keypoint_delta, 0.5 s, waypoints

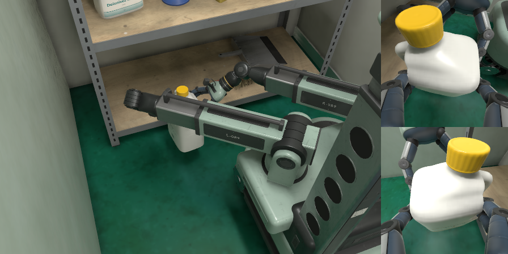R 6 1122 985, -75 62 -20, -25 2 97, 106, tips 0 -62 146, 12 61 147, -12 60 147. L -62 1121 956, 57 73 36, 55 -1 -84, 105, tips 0 63 146, 12 -61 149, -12 -58 148. Camera 1424, -1 78 62, 100 1 0

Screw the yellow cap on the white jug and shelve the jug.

R517486688495499515501497486t500534499i500472501m500473501 L512486687491502517506498491t500466501i500516503m500524500
